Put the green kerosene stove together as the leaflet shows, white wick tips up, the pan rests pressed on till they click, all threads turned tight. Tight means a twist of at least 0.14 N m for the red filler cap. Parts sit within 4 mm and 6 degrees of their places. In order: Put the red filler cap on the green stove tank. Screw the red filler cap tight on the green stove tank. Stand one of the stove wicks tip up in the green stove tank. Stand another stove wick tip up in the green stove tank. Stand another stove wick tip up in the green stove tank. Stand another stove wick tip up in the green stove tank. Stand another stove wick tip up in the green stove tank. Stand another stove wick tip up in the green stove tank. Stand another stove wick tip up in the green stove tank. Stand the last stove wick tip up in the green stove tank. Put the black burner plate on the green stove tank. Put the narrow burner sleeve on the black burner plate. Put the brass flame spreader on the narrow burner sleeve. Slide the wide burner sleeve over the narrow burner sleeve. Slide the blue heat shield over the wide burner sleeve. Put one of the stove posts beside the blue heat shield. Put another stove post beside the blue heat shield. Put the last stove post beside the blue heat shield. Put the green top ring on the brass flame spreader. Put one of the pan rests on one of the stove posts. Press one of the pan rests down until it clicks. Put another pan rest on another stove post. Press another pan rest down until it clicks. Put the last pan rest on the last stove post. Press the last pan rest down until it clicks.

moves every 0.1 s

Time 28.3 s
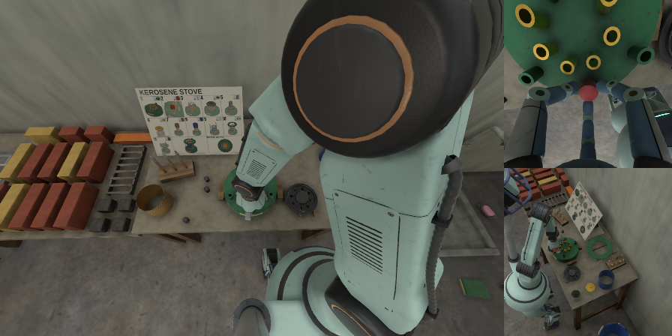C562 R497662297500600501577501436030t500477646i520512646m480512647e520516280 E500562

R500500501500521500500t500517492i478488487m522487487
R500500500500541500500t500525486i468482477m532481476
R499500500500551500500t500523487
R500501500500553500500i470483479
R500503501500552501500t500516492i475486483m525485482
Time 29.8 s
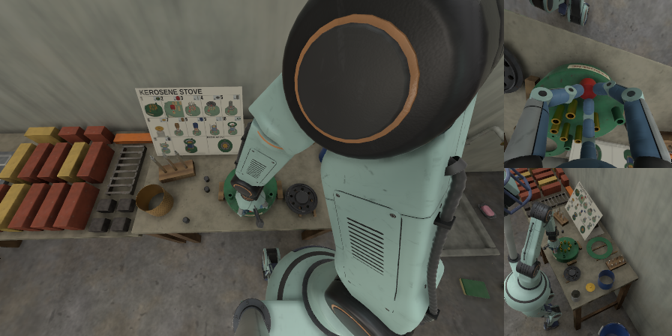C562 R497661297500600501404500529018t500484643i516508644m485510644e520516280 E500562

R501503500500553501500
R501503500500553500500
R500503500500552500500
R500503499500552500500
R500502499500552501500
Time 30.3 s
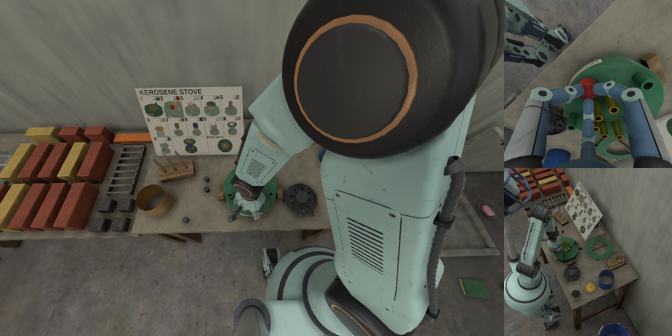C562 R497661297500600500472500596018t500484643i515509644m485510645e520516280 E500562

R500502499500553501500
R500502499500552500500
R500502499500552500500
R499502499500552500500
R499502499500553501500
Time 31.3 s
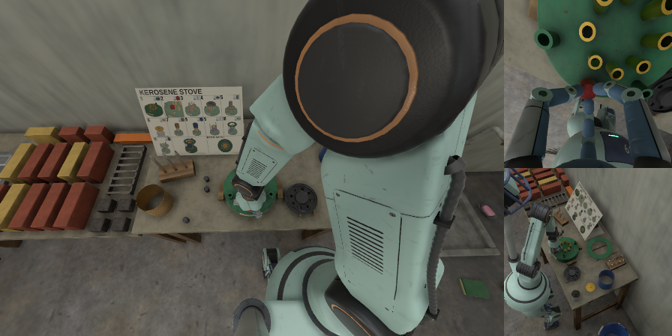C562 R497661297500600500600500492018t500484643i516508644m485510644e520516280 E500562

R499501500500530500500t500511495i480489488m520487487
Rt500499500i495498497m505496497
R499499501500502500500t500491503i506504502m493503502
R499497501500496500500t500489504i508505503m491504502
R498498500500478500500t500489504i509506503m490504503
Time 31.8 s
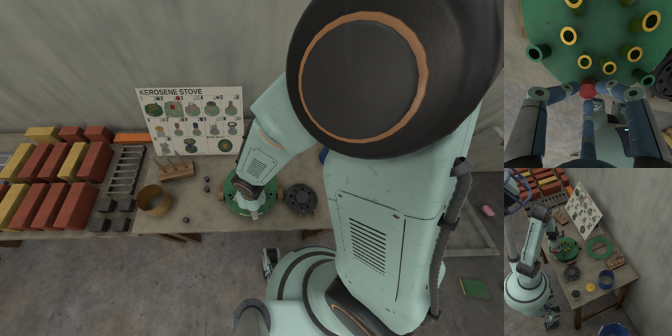C562 R497660297500600500598500479032t500475646i521512646m480512646e521515280 E500562

R499499499500458500500t500496501i504503501m494502501
R500500500500449500500m498501500
R501500500500448500500m501500500
R501500500500447500500
R500500500500447500500
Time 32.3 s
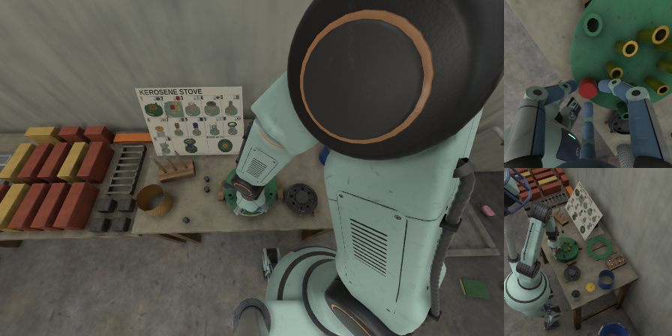C562 R497660297500600500574500567038t500473646i523513646m477514647e521515279 E500562

R500500500500448500500
R500500500500448500500
R500500500500448500500
R500500500500447499500
R500500500500447499500
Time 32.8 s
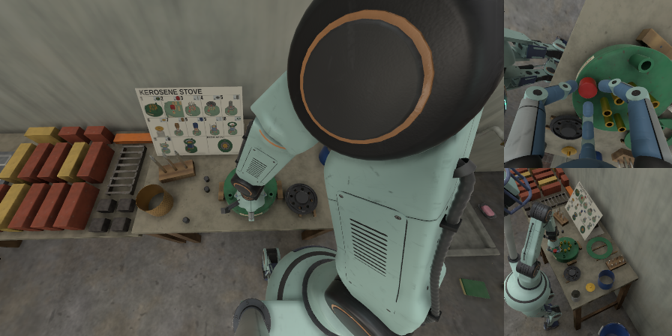C562 R497660297500600500486500599037t500473646i523513646m477513647e521515279 E500562

R500501500500448500500
R500501500500449500500
R500500500500449500500
R500500500500448500500
R500500500500448500500
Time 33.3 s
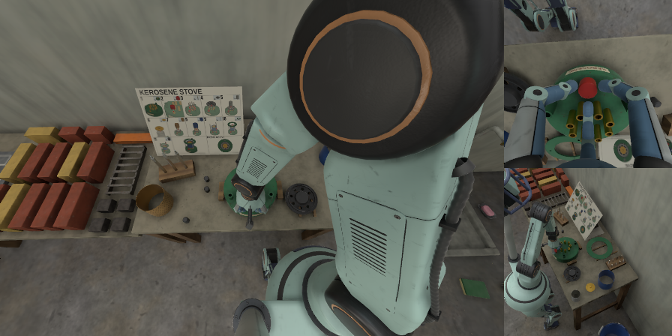C562 R497660297500600500410500544037t500473646i523513646m477513647e521515280 E500562

R500500500500448499500
R500500500500448499500
R500500500500449500500
R500500500500449500500
R500500500500448500500
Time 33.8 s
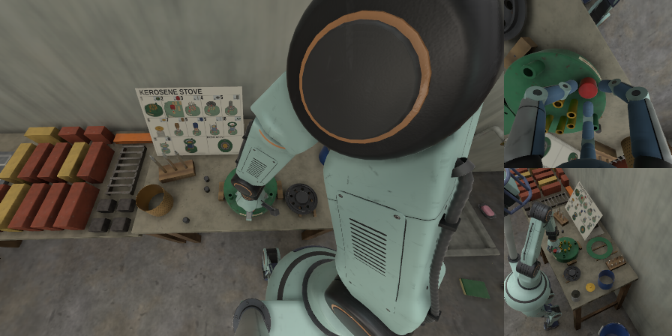C562 R497660297500600500413500451037t500473646i523513646m477513647e521515280 E500562

R500500500500448500500
R500500501500447500500
R500500500500448500500
R500500500500448500500
R500500500501447500500
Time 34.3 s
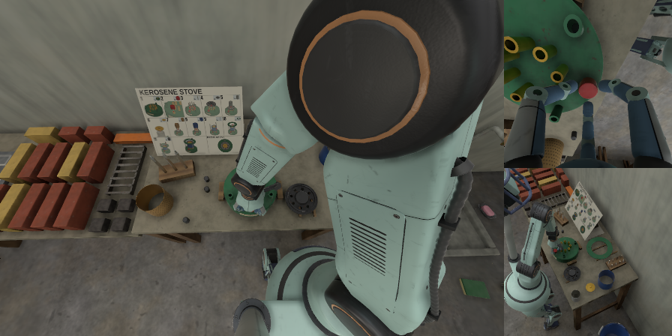C562 R497661297500600500492500400037t500473646i523513646m477513647e521515280 E500562

R500500500501448500500
R500499500500448499500
R500499500500448499500
R499500500500451500500
R500501500500469500500
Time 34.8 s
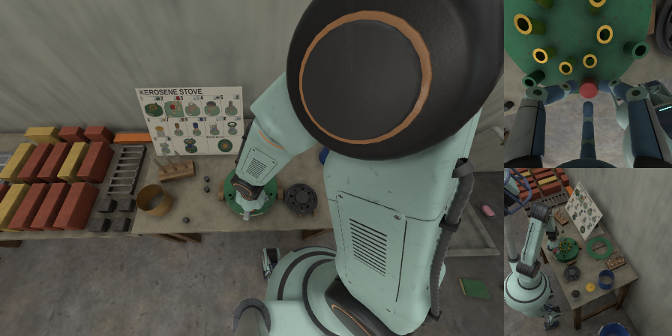C562 R497660297500600500575500434037t500473646i523513646m477513647e521515279 E500562

R500500500500490500500
hold
hold
R501503500
R501505500
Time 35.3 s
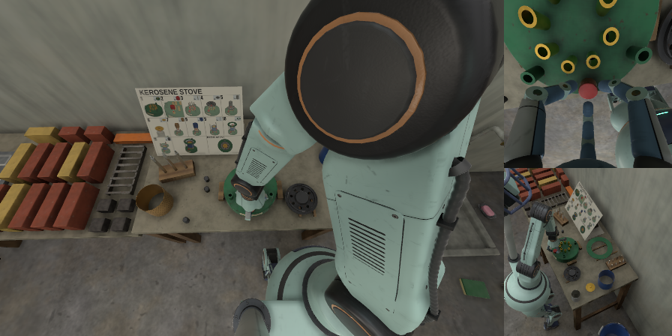C562 R497661297500600500577500436037t500473646i523513646m477513647e520516280 E500562

hold
R500501500t500505500i496498500m505497500
R500501500
Ri496498500
Rt500502499i497498499m504498498
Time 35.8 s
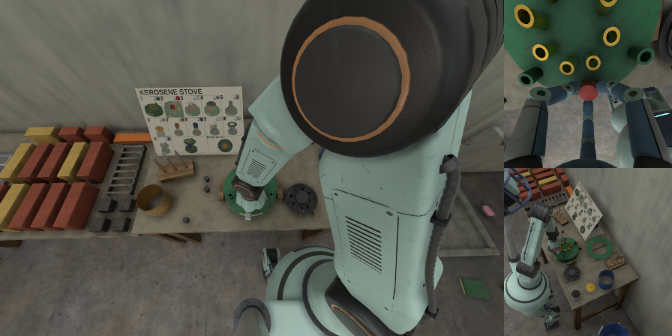C562 R497662297500600500577500436030t500477647i520512647m481512647e520516281 E500562

R500501500500503500500t500509496i488493494m514492493
R500501501500521500500t500516492i480488488m522487487
R500500501500541500500t500518492i478488487m523486486
R500500501500551500500t500518491i477488486m524485484
R500501500500552500500m525484483
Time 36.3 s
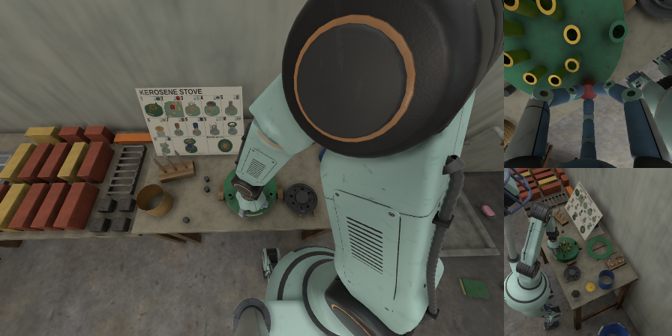C562 R497661297500600500528500404018t500485643i516508644m485510645e520516281 E500562

R500503501500553501500t500509496i483491491m518488489
R500503501500553500500t500510495i482491490m519488488
R500503501500553500500i481490489m520487487
R500503501500552500500t500511494i480490488m521486486
R500503501500553501500t500512493i479489487m522486485
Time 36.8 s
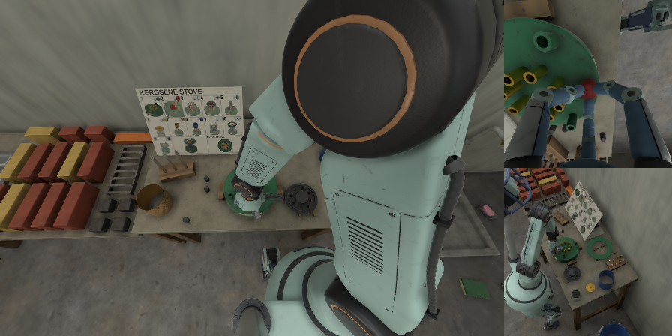C562 R497661297500600501444501417018t500485643i516508644m485510645e520516280 E500562

R500502501500553501500t500513493i478489486m523485485
R501502501500553500500t500514493i477488486m523485484
R501502501500553500500t500515492i476488485m524484483
R501502500500552500500i475487484m525484482
R501502500500553501500t500516491i474487483m526483481
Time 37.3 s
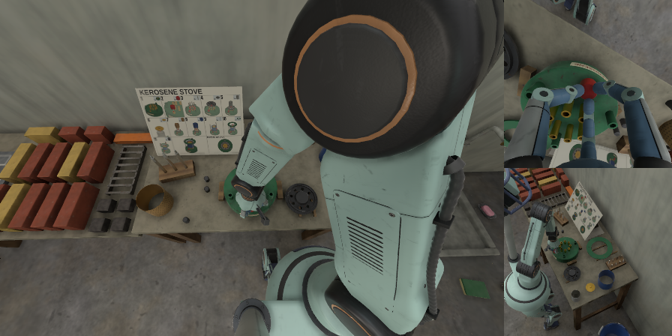C562 R497661297500600501401500510018t500485643i517508644m485510645e520516280 E500562

R501502500500552501500t500517490i473487482m527483480
R501502500500553500500
R500502500500552500500
R500502500500552500500
R500502500500553500500
